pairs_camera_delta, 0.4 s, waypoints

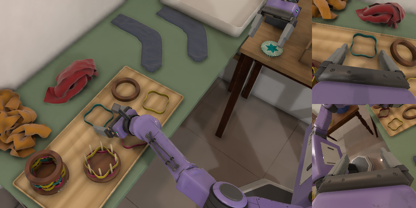R 355 -213 1030, -44 88 15, -69 -44 58, 94. L -173 53 1127, -71 -10 70, 58 -65 49, 94. Camera 1796, 4 -58 -82

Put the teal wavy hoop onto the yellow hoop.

R: position x=+0 y=+0 z=+0 | L: position x=-12 y=+0 z=+14 rotation rx=+0.1 ry=+0.1 rz=+0.5
